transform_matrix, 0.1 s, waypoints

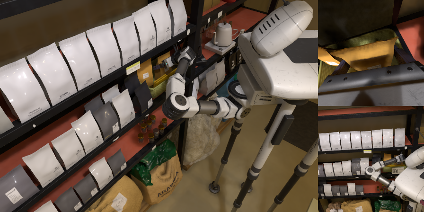R 576 -364 1165, 52 -59 -62, -75 -66 -1, 110. Camera 673 813 1954, -5 -72 -69, -100 6 0
matrix: 0.402 -0.750 0.524 0.576 -0.468 -0.661 -0.587 -0.364 0.787 -0.010 -0.617 1.165; gripper: 0.110

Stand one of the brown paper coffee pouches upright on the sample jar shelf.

matrix: 0.393 -0.758 0.520 0.576 -0.472 -0.652 -0.594 -0.363 0.789 -0.012 -0.614 1.165
